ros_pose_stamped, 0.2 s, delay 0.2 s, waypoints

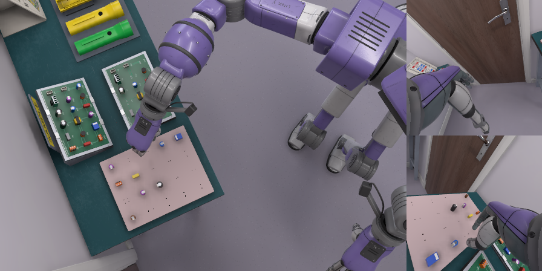R 511 -506 850, 3 -1 -100, 100 -4 3, 13, tips 15 27 125, 15 67 126, 6 44 74, -10 40 66. L 502 19 1021, 0 0 -100, -100 0 0, 96, tips 15 12 123, 21 -106 124, 4 -106 125, -13 -107 122. Base. Camera 639 -280 2048, -18 -9 -98, -53 85 2
right_pose: {position: {x: 0.5106, y: -0.5060, z: 0.8498}, orientation: {x: 0.720, y: 0.694, z: 0.010, w: 0.013}}
right_gripper: {position: 0.0134}
right_thumb: {thumb_x: 0.0151, thumb_y: 0.0269, thumb_z: 0.1246}
right_index: {index_x: 0.0149, index_y: 0.0668, index_z: 0.1258}
right_middle: {middle_x: 0.0061, middle_y: 0.0437, middle_z: 0.0741}
right_ring: {ring_x: -0.0097, ring_y: 0.0403, ring_z: 0.0658}
left_pose: {position: {x: 0.5017, y: 0.0194, z: 1.0208}, orientation: {x: 0.707, y: -0.707, z: -0.003, w: 0.000}}
left_gripper: {position: 0.0960}
left_thumb: {thumb_x: 0.0151, thumb_y: 0.0120, thumb_z: 0.1231}
left_index: {index_x: 0.0211, index_y: -0.1057, index_z: 0.1242}
left_middle: {middle_x: 0.0040, middle_y: -0.1063, middle_z: 0.1253}
left_ring: {ring_x: -0.0125, ring_y: -0.1068, ring_z: 0.1216}
base: {forward: 0.0000, left: 0.0000, turn_left: 0.000}

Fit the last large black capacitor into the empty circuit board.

right_pose: {position: {x: 0.5580, y: -0.4540, z: 0.8496}, orientation: {x: 0.662, y: 0.749, z: 0.017, w: 0.013}}
right_gripper: {position: 0.0137}
right_thumb: {thumb_x: 0.0152, thumb_y: 0.0269, thumb_z: 0.1247}
right_index: {index_x: 0.0149, index_y: 0.0674, index_z: 0.1256}
right_middle: {middle_x: 0.0060, middle_y: 0.0440, middle_z: 0.0737}
right_ring: {ring_x: -0.0098, ring_y: 0.0402, ring_z: 0.0653}
left_pose: {position: {x: 0.5017, y: 0.0196, z: 1.0201}, orientation: {x: 0.707, y: -0.707, z: 0.000, w: 0.000}}
base: {forward: 0.0002, left: 0.0001, turn_left: 0.000}
